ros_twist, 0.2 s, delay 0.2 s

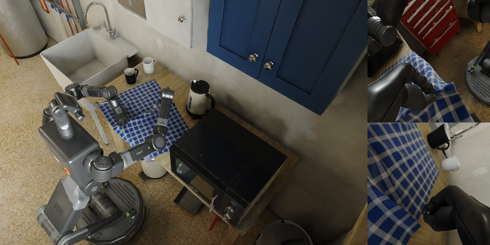R 682 -4 916, 40 -8 -91, 21 98 0, 0, tips 14 44 123, 23 52 126, 4 50 125, -12 51 121, -28 53 109. L 334 68 914, 0 0 -100, 21 98 0, 0, tips 15 -36 125, 21 -50 125, 6 -49 126, -13 -47 121, -28 -49 109. Camera -132 -910 2261, 44 42 -80, 68 -73 0

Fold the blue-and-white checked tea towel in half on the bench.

right_twist: {linear: {x: -0.006, y: -0.010, z: 0.000}, angular: {x: 0.08, y: 0.17, z: 0.00}}
right_gripper: {position: 0.040}
right_thumb: {thumb_x: 0.000, thumb_y: -0.048, thumb_z: 0.001}
right_index: {index_x: -0.007, index_y: 0.037, index_z: -0.003}
right_middle: {middle_x: 0.002, middle_y: 0.049, middle_z: 0.000}
right_ring: {ring_x: 0.000, ring_y: 0.024, ring_z: -0.002}
right_little: {little_x: 0.004, little_y: 0.043, little_z: -0.004}
left_twist: {linear: {x: 0.000, y: 0.000, z: 0.000}, angular: {x: 0.00, y: 0.00, z: 0.00}}
left_gripper: {position: 0.000}
left_thumb: {thumb_x: 0.000, thumb_y: 0.000, thumb_z: 0.000}
left_index: {index_x: 0.000, index_y: 0.000, index_z: 0.000}
left_middle: {middle_x: 0.000, middle_y: 0.000, middle_z: 0.000}
left_ring: {ring_x: 0.000, ring_y: 0.000, ring_z: 0.000}
left_little: {little_x: 0.000, little_y: 0.000, little_z: 0.000}
